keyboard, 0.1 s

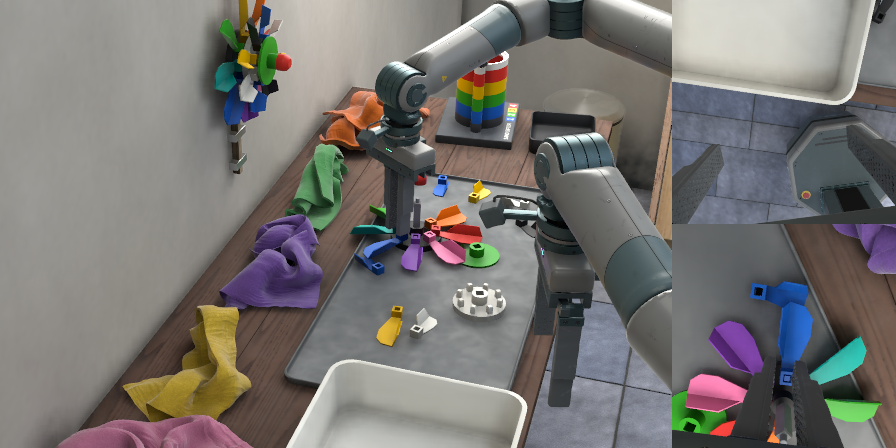R 109 992 1685, 0 100 0, -60 0 80, 18. L 259 820 1074, 0 100 0, 3 0 100, 128. Camera 1048, 0 51 86, 100 0 0

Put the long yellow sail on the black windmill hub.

R> a1 r2 s15 e10
